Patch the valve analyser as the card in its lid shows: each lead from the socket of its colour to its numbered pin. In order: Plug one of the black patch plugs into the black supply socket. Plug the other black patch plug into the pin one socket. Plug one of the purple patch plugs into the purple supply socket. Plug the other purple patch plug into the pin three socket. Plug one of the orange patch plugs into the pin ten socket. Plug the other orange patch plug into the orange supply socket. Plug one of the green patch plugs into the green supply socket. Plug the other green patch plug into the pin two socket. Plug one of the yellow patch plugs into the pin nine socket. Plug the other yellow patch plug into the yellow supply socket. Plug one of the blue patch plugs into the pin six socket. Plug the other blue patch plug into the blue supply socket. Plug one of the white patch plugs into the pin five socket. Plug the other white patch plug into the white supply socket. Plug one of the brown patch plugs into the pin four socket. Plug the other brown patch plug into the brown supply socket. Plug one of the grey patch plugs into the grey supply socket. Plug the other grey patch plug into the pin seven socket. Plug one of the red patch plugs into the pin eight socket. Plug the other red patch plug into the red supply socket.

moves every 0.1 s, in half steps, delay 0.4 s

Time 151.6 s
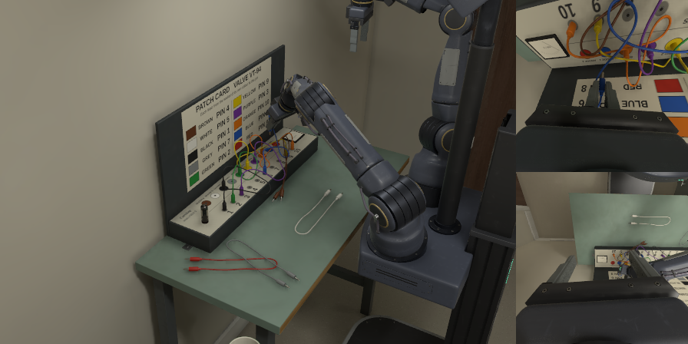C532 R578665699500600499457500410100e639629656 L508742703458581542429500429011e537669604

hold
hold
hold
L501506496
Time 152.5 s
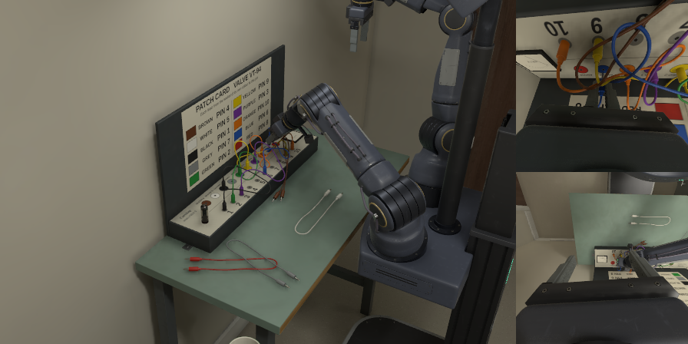C532 R578665699500600499457500410100e639629656 L508754702452577542434500425011e540672608

hold
L501510496
L501516496
L501524496
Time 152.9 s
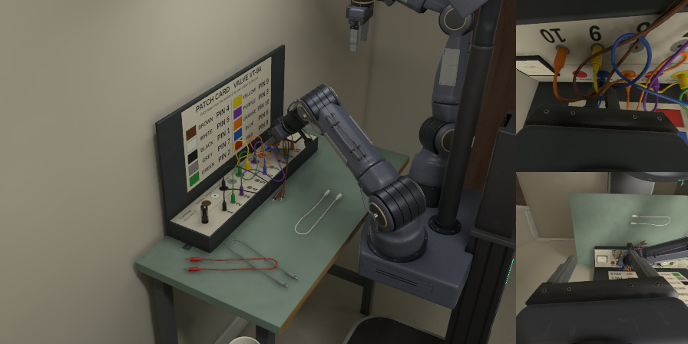C532 R578665699500600499457500410100e639629656 L508756702451576543434500425011e540673609

L503526496
L503530496
L503530496
L503528496
L503526496
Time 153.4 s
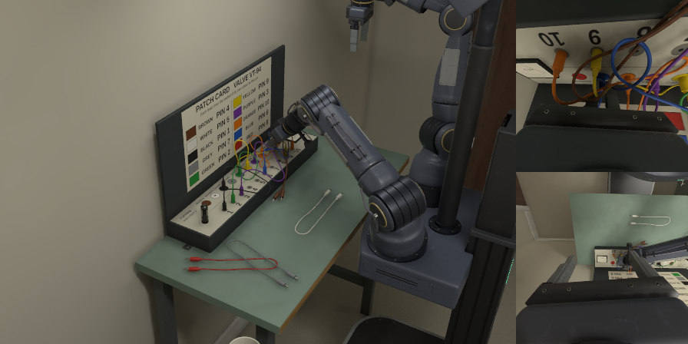C532 R578665698500600499457500410100e639629656 L508758702451576543434500425011e540674609

L501514496
L501502496
L500500498
hold
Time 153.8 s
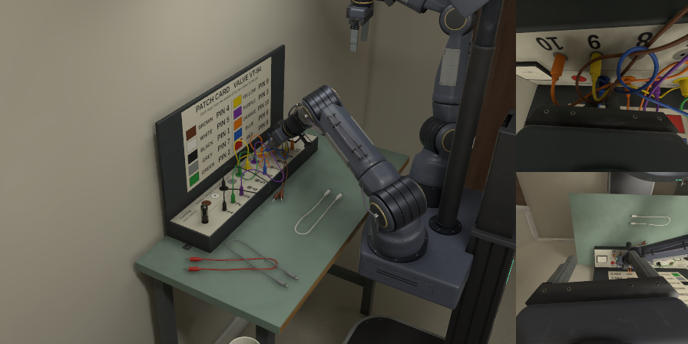C532 R578665698500600500457500410100e639629656 L508759702450575544434500425011e541674610

hold
hold
L500498498500500500513
hold
